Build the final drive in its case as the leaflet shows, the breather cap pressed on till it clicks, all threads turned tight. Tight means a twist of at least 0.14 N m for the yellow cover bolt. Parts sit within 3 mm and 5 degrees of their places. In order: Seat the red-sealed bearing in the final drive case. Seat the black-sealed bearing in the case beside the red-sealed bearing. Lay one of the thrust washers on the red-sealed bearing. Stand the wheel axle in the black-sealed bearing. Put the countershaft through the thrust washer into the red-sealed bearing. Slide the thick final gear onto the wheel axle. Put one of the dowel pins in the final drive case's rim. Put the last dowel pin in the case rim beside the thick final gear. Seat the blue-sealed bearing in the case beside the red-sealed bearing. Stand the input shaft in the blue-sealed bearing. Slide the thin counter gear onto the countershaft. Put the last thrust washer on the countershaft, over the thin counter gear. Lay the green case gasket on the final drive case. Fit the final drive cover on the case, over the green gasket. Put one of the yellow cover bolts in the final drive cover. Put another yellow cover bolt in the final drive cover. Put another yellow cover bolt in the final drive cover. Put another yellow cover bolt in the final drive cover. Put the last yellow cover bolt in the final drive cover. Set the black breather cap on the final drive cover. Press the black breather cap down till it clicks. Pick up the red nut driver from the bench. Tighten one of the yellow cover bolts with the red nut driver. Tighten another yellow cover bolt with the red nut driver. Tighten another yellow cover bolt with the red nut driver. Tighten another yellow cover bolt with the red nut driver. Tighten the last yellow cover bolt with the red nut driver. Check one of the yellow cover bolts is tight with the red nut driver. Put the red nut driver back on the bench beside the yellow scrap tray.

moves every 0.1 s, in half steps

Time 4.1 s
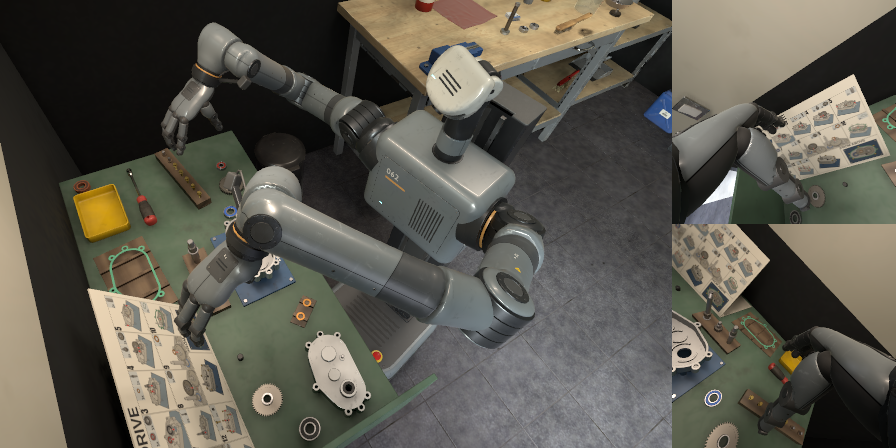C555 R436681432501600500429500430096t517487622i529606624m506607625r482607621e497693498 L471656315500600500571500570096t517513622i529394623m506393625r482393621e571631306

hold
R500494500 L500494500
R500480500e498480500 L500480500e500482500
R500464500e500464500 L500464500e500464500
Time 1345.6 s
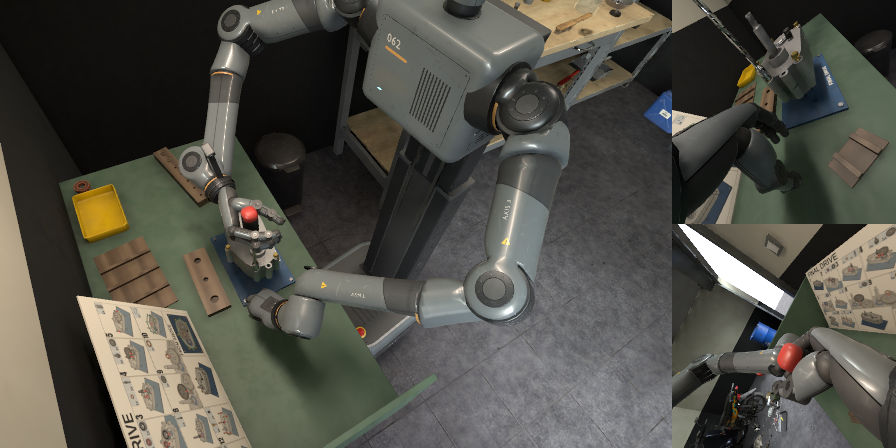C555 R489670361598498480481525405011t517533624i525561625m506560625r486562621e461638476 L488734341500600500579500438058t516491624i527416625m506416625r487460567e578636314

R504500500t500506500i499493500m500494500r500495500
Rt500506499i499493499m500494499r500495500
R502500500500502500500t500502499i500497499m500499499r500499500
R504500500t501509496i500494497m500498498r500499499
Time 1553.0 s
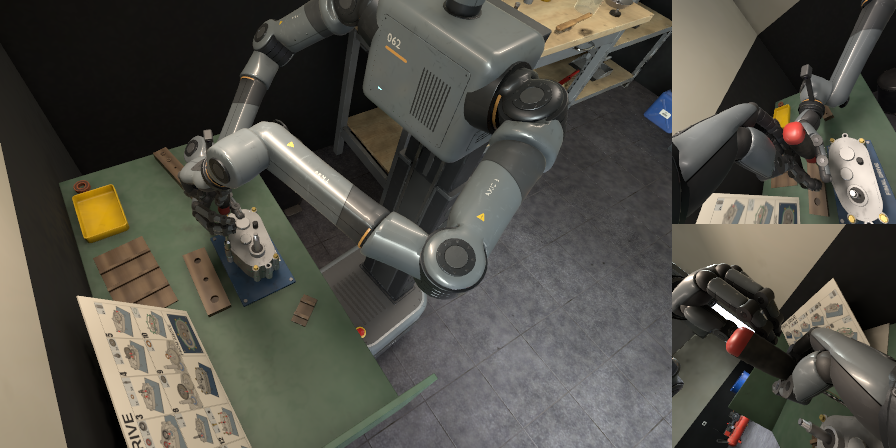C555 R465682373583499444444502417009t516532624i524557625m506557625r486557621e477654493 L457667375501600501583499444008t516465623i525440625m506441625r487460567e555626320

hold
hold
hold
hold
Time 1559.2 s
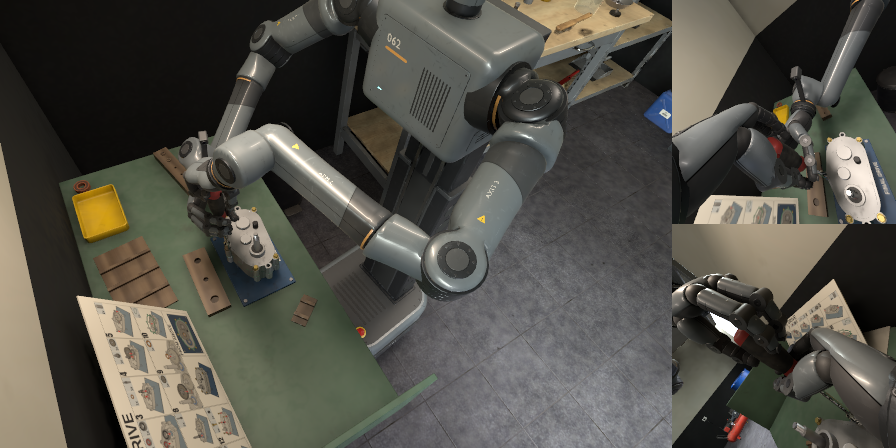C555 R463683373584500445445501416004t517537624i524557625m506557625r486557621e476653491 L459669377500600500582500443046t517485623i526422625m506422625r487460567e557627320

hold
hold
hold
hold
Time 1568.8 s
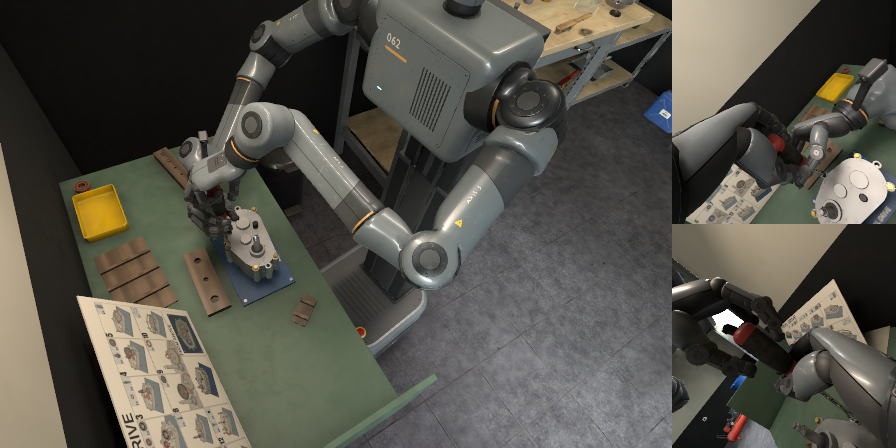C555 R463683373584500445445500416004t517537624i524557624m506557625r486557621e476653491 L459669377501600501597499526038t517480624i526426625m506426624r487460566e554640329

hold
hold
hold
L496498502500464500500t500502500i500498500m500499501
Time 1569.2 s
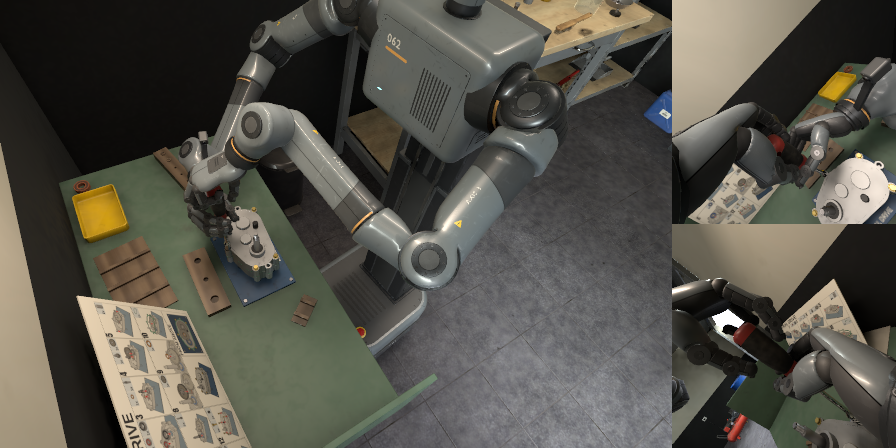C555 R463683373584500445445501416004t517537624i524557624m506557625r486557621e476653491 L459669376501600500597499526038t517480624i526426625m506426624r487460566e553640329

L494498502500432502500t500496500i500504500m500502501
L496498502500452502500t500494500i499506500m500505500
Lm500506500
L500500498498500500500t500494500i499506500m500506500
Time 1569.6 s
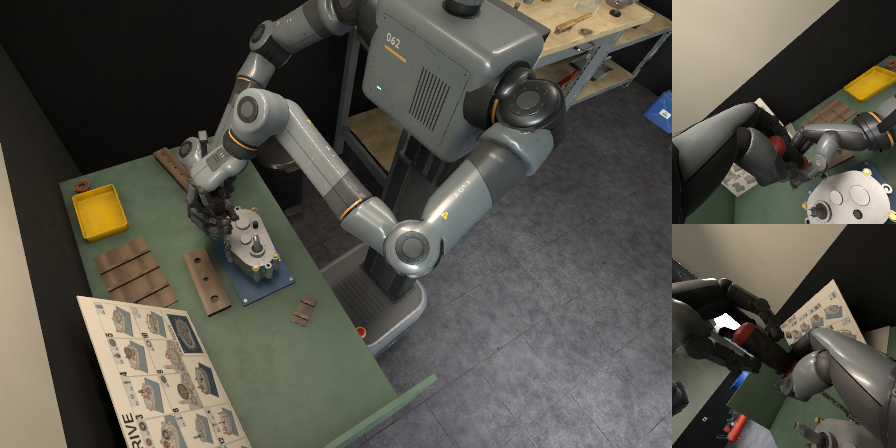C555 R463683373584500445445500416004t517537624i524557624m506557625r486557621e476653491 L458669377500600501584500555029t517476624i526431625m506429625r487460566e549642335

L502500498500504500500m500505500
L502498500500504500500t500496499i500503499m500502499
L500500500500510500500t500491497i500504498m500503498r500500498
L498500502500546500500t501487496i500506498m500504498r500500497
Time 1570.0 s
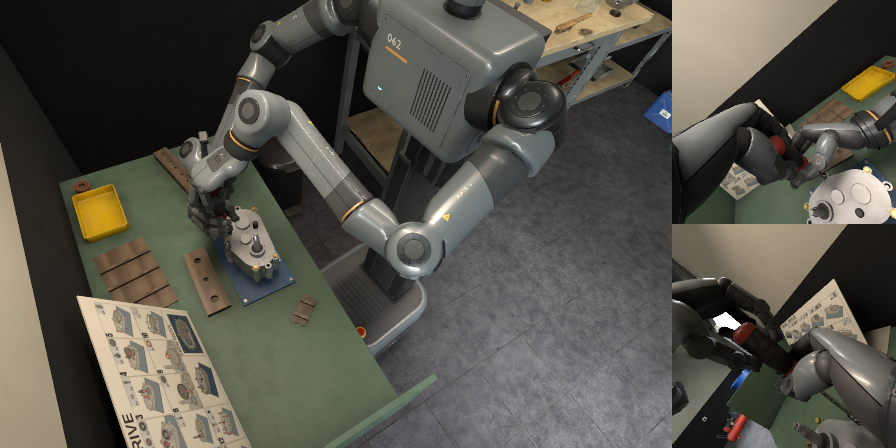C555 R463683373584500445445501416004t517537624i524557624m506557625r486557621e476653491 L458669376500600500586500551024t517473624i525434624m506432624r487460566e549642334

L500500500500582500500t501487497i499507499m500506498e538478449
L504500496500598500500r500500497
L504502494502602500500i500504499m500506498r500500497
L502502496502604500500i500504499m500507498
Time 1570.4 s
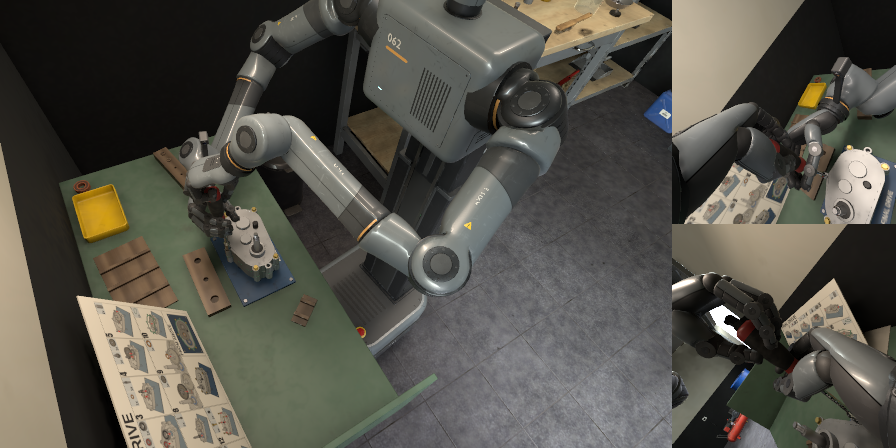C555 R463683373584500445445501416005t517537624i525559625m506557625r486557621e476654491 L458669377500600500600500495014t518466622i525439624m506433624r487460563e556636324

Ri500498500 L498502498500604500500m500506499r500500497
Ri500498500 L498502500502602500500t498497499i500500501m500505499
L496502498502602500500t499498499i500499500m500503499
Ri500496499 L498502496502602500500t499499500m500501500r500500501
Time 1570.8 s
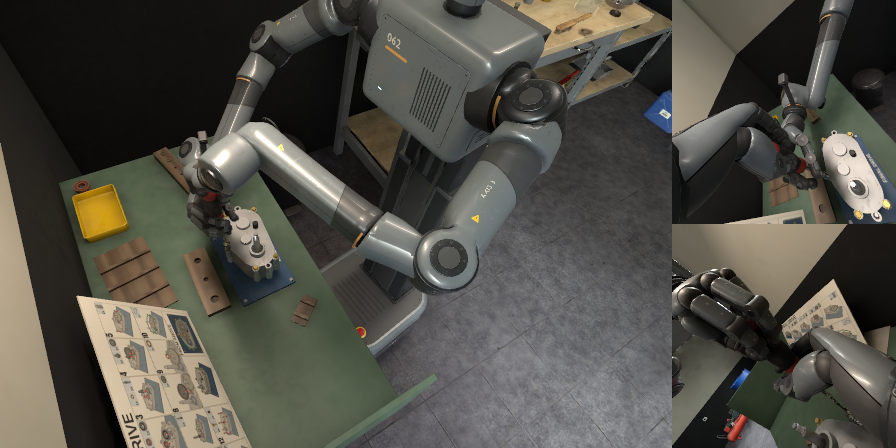C555 R463683373584500445445501416005t517537624i525560625m506557625r486557621e476653491 L458669377500600499561500420012t520466622i525440624m506434624r487460559e553628323

L500502496502596500500t499501500m500500499
Ri500496499 L500500498502562500500t499501500i500499500m500499500
Ri500498500 L500502502500518498500t499502500i500498500m500499499
Ri500499500 L500502500498458498500t499502500i500497500m500499499
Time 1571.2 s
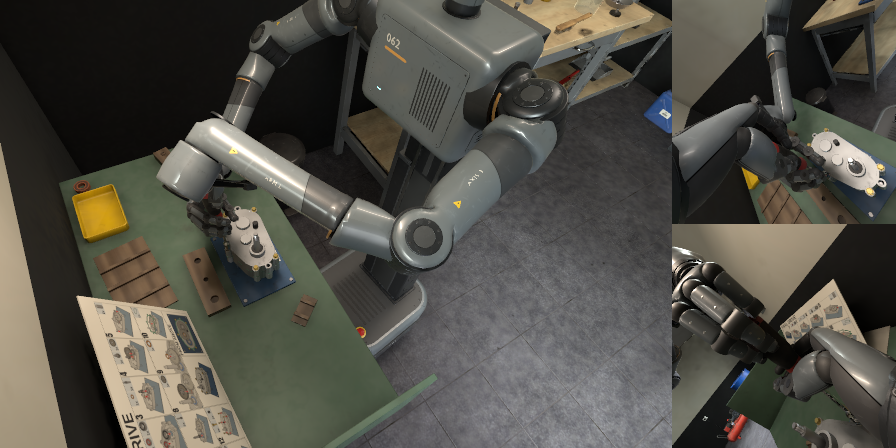C555 R462683373584500445445501416004t517537624i524557625m506557625r486557621e476653491 L458669377500600501520501402017t521468622i525439623m506431624r487460561e545626328

L500502498498412500500t498507500i501492500m500496499r500500501
L504502496500396500500t497513501i501485501m500492500r500500503e561526462
Ri500498499 L504502498502394500500i501484501m500492500r500499505e551550486
L500502502502392502500i501486501m500494500r500499505
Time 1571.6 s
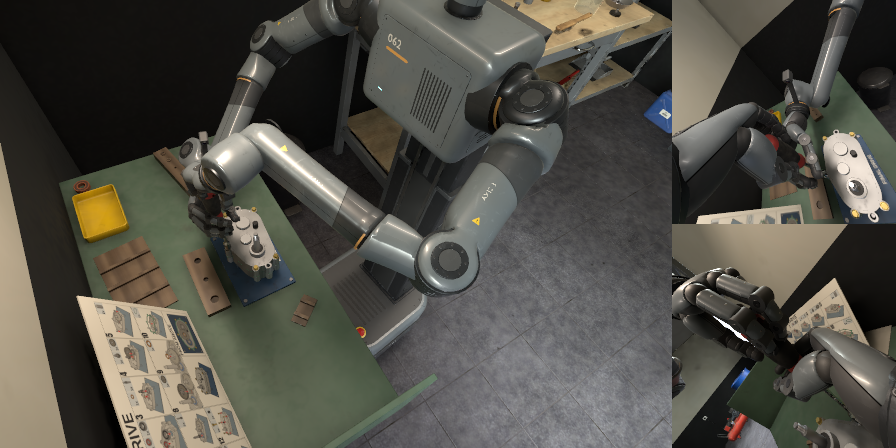C555 R463683373584501446446501416004t517537624i524558625m506557625r486557621e476653491 L458669376501600500573499431034t519477623i526429624m506423624r487460562e556632322

L498500506500392502500t499503500i500496500m500498500r500500503
Ri500501500 L498500504498392500500t499501500i500502500m500503500
L498500502500396500500t499496500i500502500m500501500
L500498500500432502500t499493500i499506500m500506500
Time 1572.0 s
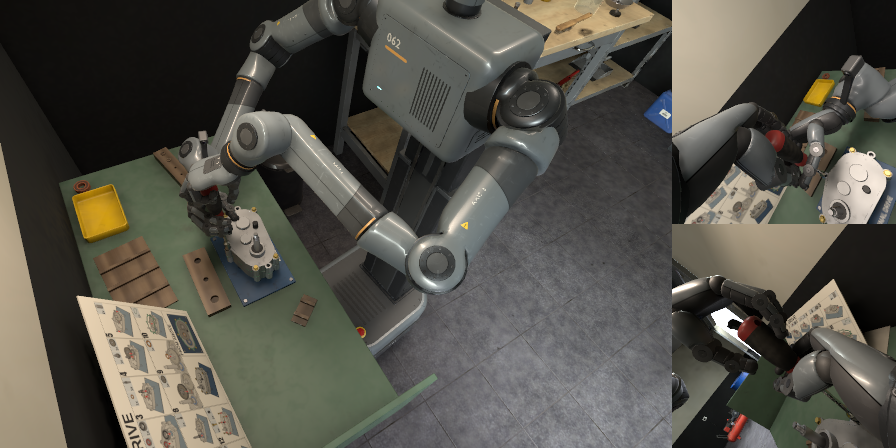C555 R463683373584500445445500416004t517537624i524556624m506557625r486557621e476653491 L458669376501600501600499505043t517482623i526422624m506422624r487459566e555640328

Lt500490500i499511500m500511500
L500500500498498500500t500497500i499511500m500511500
L500500500498504500500t500498500i500504500m500504500
L500500500500504500500t500501500i500499500
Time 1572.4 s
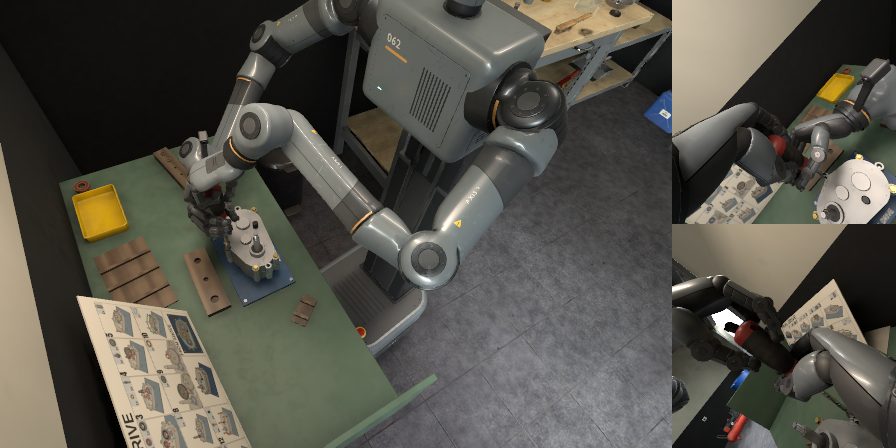C555 R463683373584500445445501416004t517537624i524557624m506557625r486557621e476653491 L458669376500600500597500524027t517475624i525432624m506431624r487459566e553641329

L500500500500508500500t501495499i500501500m500501499
L502500500500544500500t501490498i500505499m500505499r500500497
L502500500500584500500t500497500i500504500m500504500r500500501
L502500496500602500500i500501500m500500501r500500501
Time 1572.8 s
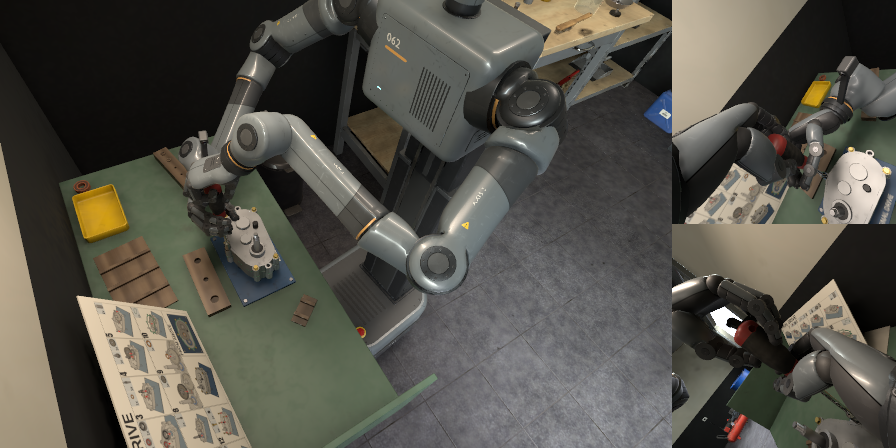C555 R463683373584500445445500416004t517536624i524557624m506557625r486557621e476653491 L458668377500600500600500491023t517472623i526431625m506432624r487459565e556638325

L502504496500606500500t500495499i500504499m500502499r500500499
L500502498502606500500t501488497i499508498m500505498r500500497
L498500500502606500500t501488497
L498500502502606498500t500495498i500503499m500502499r500500499
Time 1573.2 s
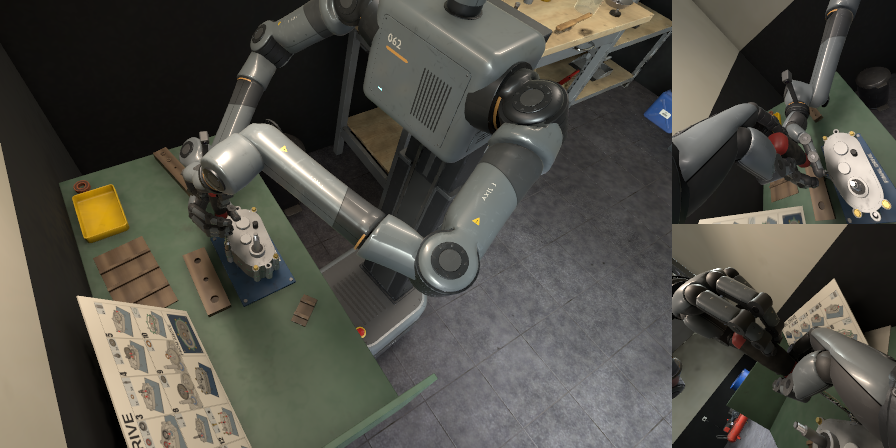C555 R463683373584501445445500416005t517535624i524557624m506557625r486557621e476653491 L458669376500600499564500423018t517468622i525433624m506435623r487460564e553629323

L500502502502602498500t500506500i500497500m500495500r500500502
L502502502502568500500t500513501i501493500m500491501r500500503
L502502502502524500500t500513502i501493501m500491502
L500500500500464498500t500509501m500494501
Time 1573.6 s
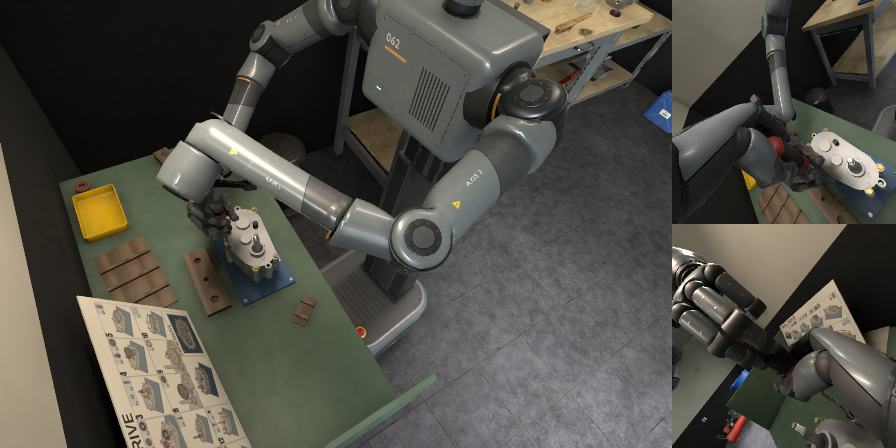C555 R462683373584500445445501416004t517536624i524557624m506557625r486557621e476653491 L458669377500600501519501402035t517478623i526427624m506427624r487460566e545626329

L502500496498414498500
L504500498500394500500e561522458
L504498502500394502500
L500498504500396502500
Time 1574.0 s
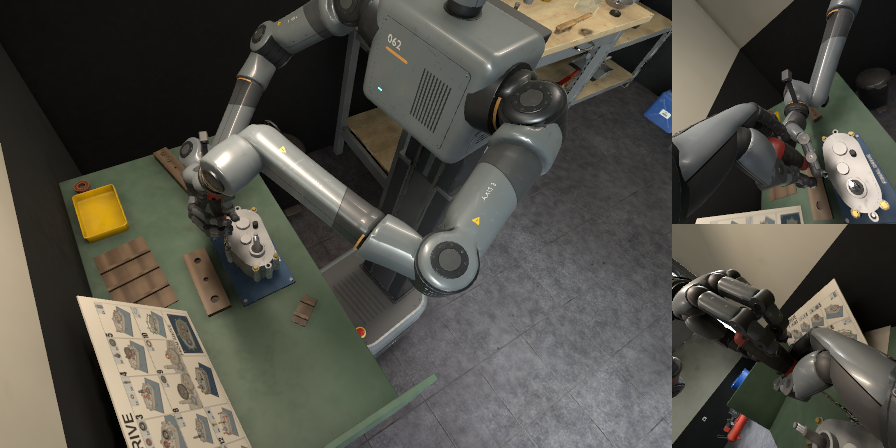C555 R463683373584501445445501416004t517537624i524557624m506557625r486557621e476654491 L458669376501600500572499430041t517482623i526425625m506424625r487460566e555630322

L498498504500396502500e513538511
L498500504500394502500
L498498504500392502500t500498500i500502500m500501500
L500498502500422502500t500493500i499506500m500507500
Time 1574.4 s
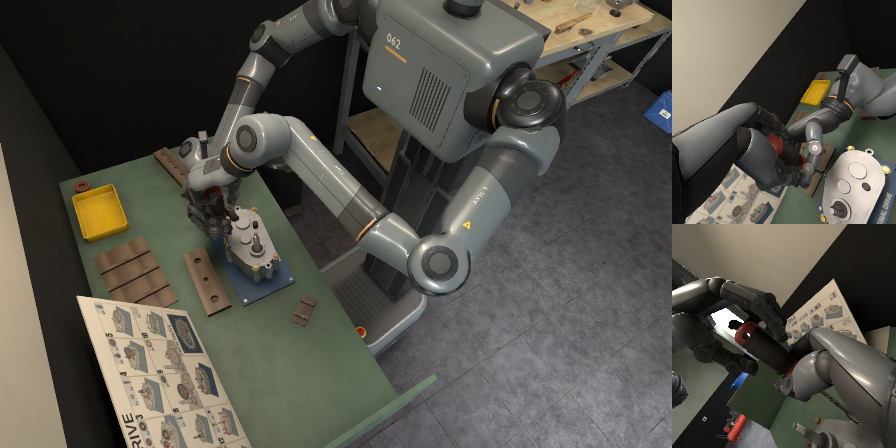C555 R463683373584500445445501416004t517537624i524557624m506557625r486557621e476653491 L458669376501600501599499511041t517482623i526425625m506424625r487460566e555638327

L500498500t500490500m500511500
Lt500496500i499506500m500505500
Lt500501500m500501500
Lt500496499i500505499m500502499
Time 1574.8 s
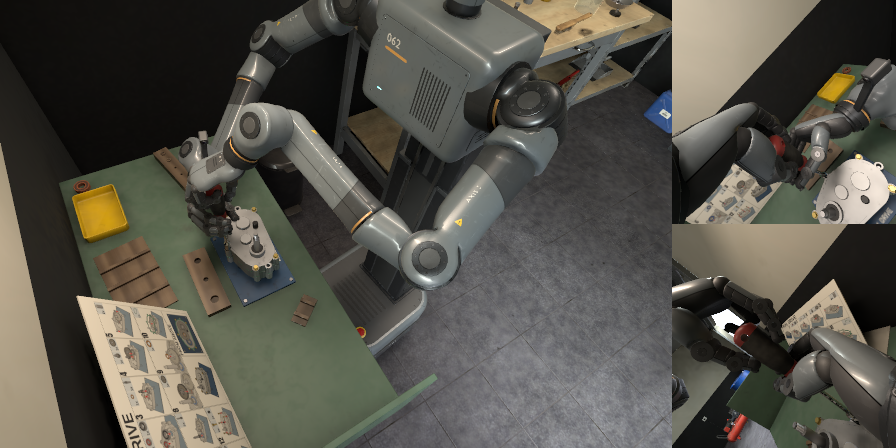C555 R463683373584500445445500416004t517537624i524557624m506557625r486557621e476653491 L458669376501600501597499525028t517476624i525431625m506431625r487460566e553639328

Lt500491498i500506498m500505498r500500497
L500500502500502500500t501488497i499507498m500506498
L500500502500534500500m500506498r500500497
L500498500500580500500r500500497
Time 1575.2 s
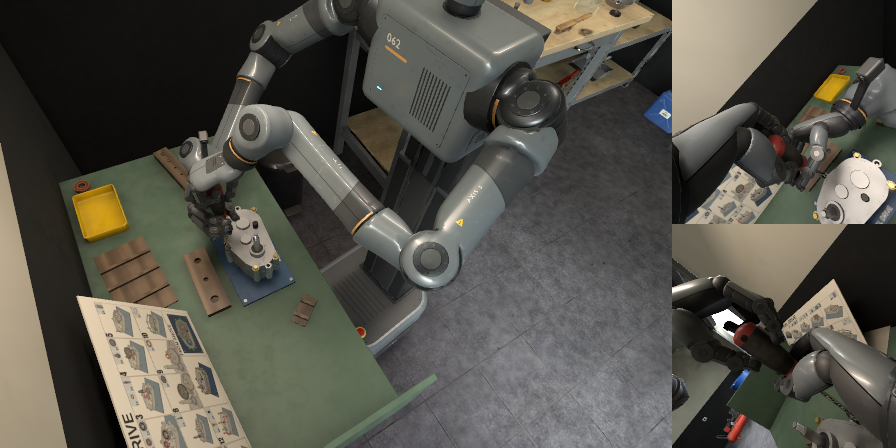C555 R463683373584500445445500416005t517536624i524557624m506557625r486557621e476653491 L458669377501600501599499515026t517475623i525432625m506432624r487460564e554639327

L500498496500604502500t501488497r500500497e523458460
L502500496502608502500
L500502498502606500500i500506499m500505499r500500497
L498504500502604500500t501491499
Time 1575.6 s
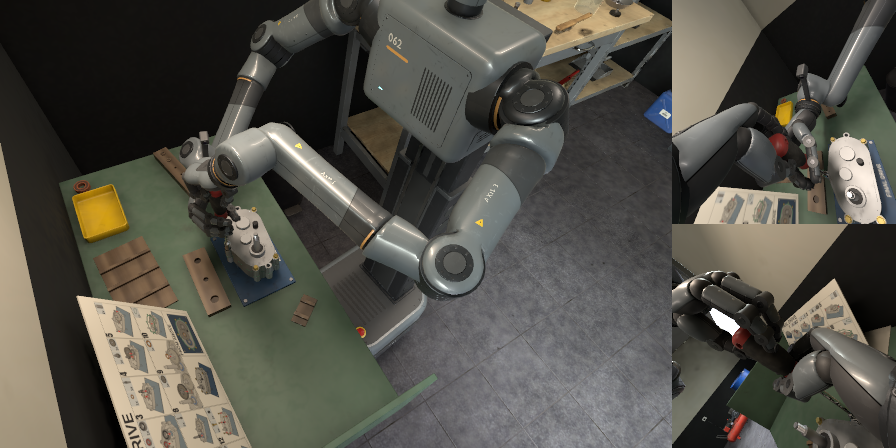C555 R463683373584501445445500416005t517536624i524557624m506557625r486557621e476653491 L459669376500600500580499440020t517471622i525434624m506435623r487459560e556629321

L498502502502604500500t501494499i500504499m500502499r500500499
Rt500501500 L500502502500604498500t500501500i500499499m500496500r500500503
L502502502502580500500t500510501i501494500m500489501r500501506
L500500502502538500500t500512501i501493500m500488501
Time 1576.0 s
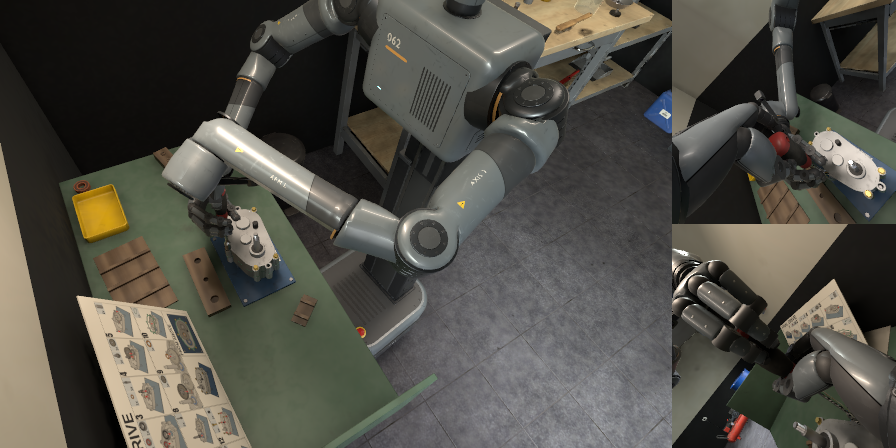C555 R463683373584500445445500416006t517535624i524557624m506557625r486557621e476653491 L458669376500600500527500404022t517471622i526431624m506435623r487460561e545625328

L500502498500480500500m500492501r500500505
L500500498498426500500
L504500498500398500500e561522456
L504498500502394500500e556544476
